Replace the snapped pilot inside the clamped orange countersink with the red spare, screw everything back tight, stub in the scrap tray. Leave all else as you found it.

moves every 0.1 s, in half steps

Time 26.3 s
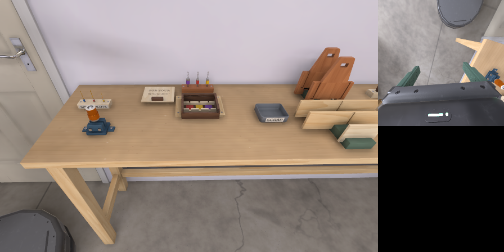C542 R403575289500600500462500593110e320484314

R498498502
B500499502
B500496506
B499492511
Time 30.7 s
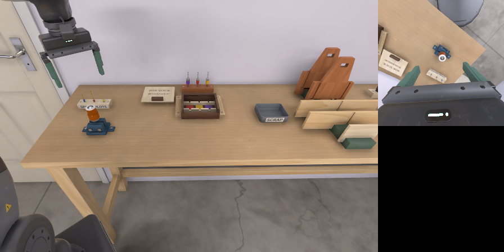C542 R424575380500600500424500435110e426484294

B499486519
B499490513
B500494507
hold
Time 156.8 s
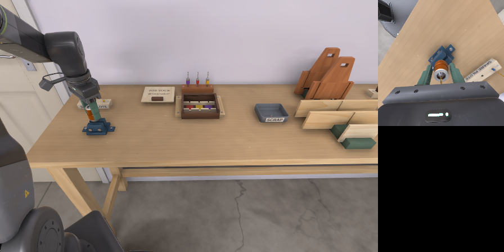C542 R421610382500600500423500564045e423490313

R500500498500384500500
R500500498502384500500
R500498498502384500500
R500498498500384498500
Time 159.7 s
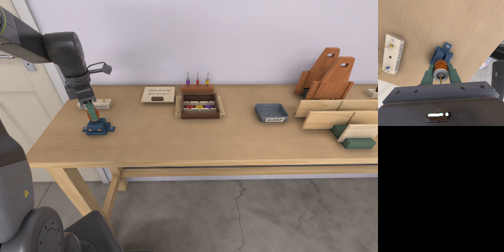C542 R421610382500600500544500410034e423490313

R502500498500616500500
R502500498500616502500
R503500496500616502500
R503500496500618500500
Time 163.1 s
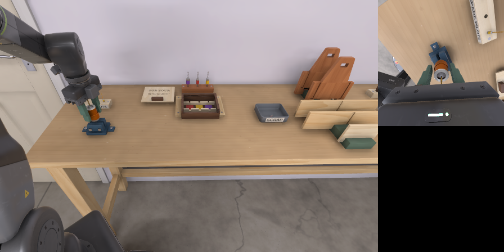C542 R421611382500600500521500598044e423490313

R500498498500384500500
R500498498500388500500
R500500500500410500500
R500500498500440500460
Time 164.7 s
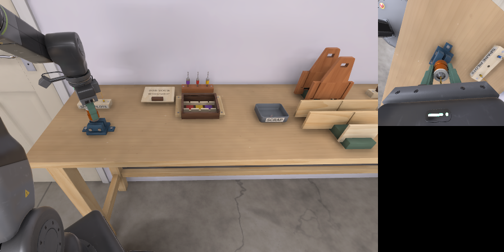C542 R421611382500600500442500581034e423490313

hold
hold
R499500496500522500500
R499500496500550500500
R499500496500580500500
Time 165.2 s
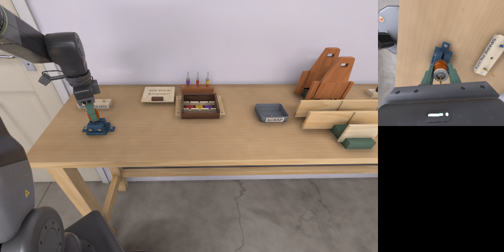C542 R421611382500600500465500594034e423490313

R501500496500604500500
R500500498500614500500
R500500498500618500500
R498500498500618500500
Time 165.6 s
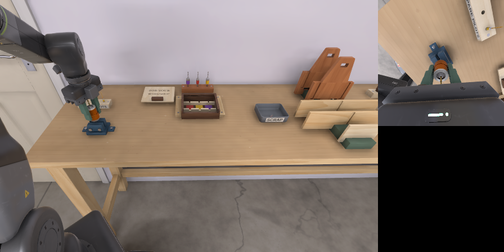C542 R421611382500600500538500592033e423490313

R498500498500612500500
R500500498500592500490
R501500496500564500490
R500498498500534500490
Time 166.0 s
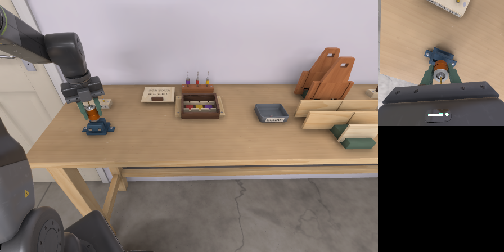C542 R421611382500600500589500546034e423490313

hold
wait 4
R500498498500504500520
hold
hold
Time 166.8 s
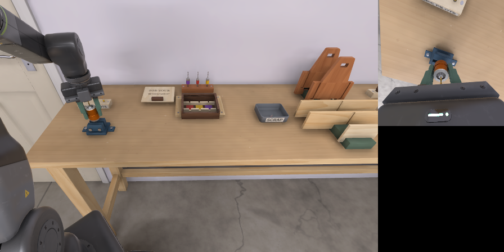C542 R421611382500600500590500544034e423490313

hold
hold
hold
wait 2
R500490498
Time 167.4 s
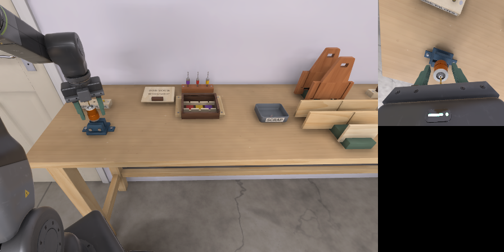C542 R421611382500600500590500543054e423490313

R500476498
R500452498
R498432498
R498412498
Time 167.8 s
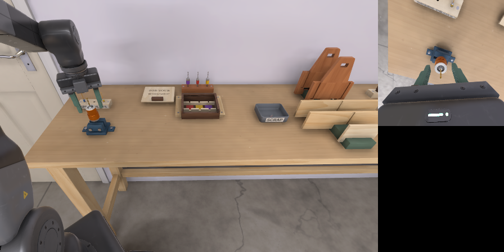C542 R421601382500600500590500543054e425487307

R501400496500500500540
R501396494500500500540
R502400488500500500540
R504418468500498500540
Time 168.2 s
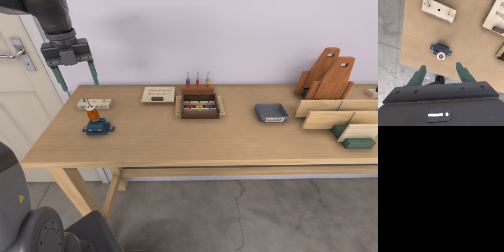C542 R421579381500600500590500543088e428484296

R506436446500498500522
R507454436500498500500
R509468437500496500500
R507480452
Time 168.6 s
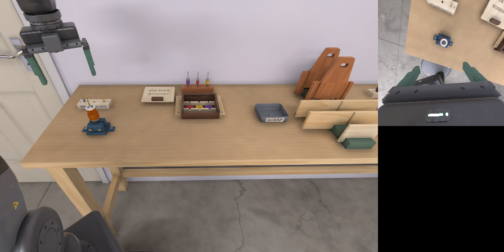C542 R423568368500600501589500545110e432481280

R502488470
R500496486
hold
R500500500
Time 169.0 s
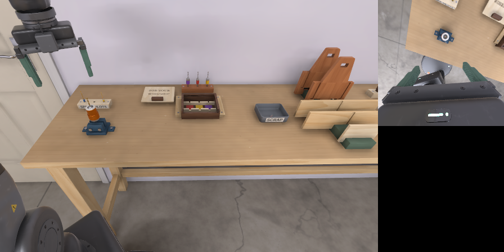C542 R423566364500600500589500546110e434481276

hold
hold
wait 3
R498500502
hold
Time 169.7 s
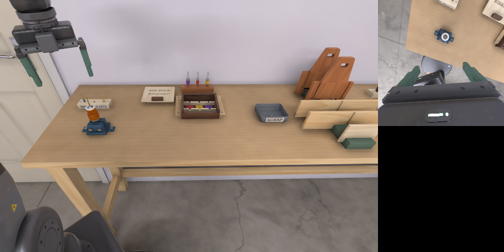C542 R423566365500600500589500546110e433481276

hold
R500498498
hold
hold
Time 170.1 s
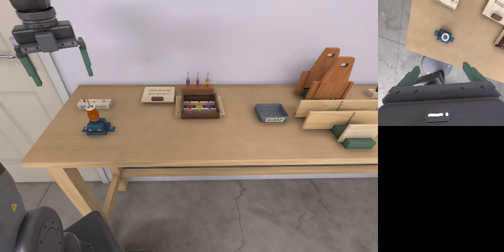C542 R423566365500600500589500546110e433481276

hold
hold
hold
hold
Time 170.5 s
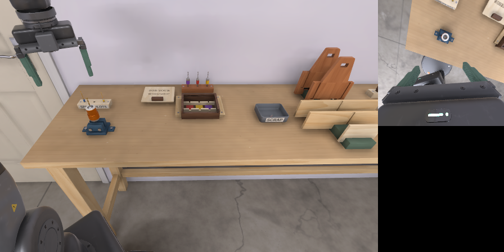C542 R423566365500600500589500546110e433481276

done
